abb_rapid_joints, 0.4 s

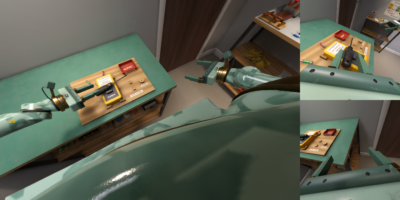R joints -66 56 38 128 120 -9 117, 351 -391 118, 82 35 -44, 40 -91 2, 110. L joints 86 56 -118 107 24 18 -146, 468 114 109, 32 -88 -35, -93 -35 4, 42. Torso joints 323. Camera 125 -26 536, 37 -18 -91, -44 -90 0
T_ROB_R: MoveAbsJ [-66.0,56.3,37.7,128.4,119.9,-8.9,117.1], vmax, fine, tool0;
T_ROB_R: g_MoveTo 110.0;
T_ROB_L: MoveAbsJ [85.7,55.8,-117.9,107.1,24.4,18.5,-146.3], vmax, fine, tool0;
T_ROB_L: g_MoveTo 42.3;
Set_torso [323.4];

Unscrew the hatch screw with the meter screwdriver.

T_ROB_L: MoveAbsJ [89.4,53.5,-122.9,103.4,18.0,25.6,-145.8], vmax, fine, tool0;
